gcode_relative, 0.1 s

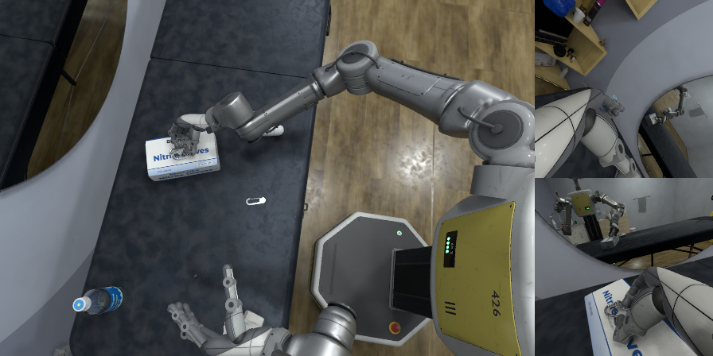R 784 -266 777, 31 63 -71, 90 -44 0, 8, tips 17 32 122, 18 65 124, 7 48 73, -11 45 65. L 576 97 1110, 65 -74 -19, -67 -67 34, 104, tips 9 10 133, 25 -112 135, 7 -113 135, -11 -113 131. Camera 464 40 1724, 5 -26 -96, -99 -15 -1

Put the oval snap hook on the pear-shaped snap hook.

T1 G91 G1 X0.0 Y0.0 Z0.0 A0.0 B0.0 C0.0 S4.1
T1 M100 (thumb) -0.8 -1.6 1.2
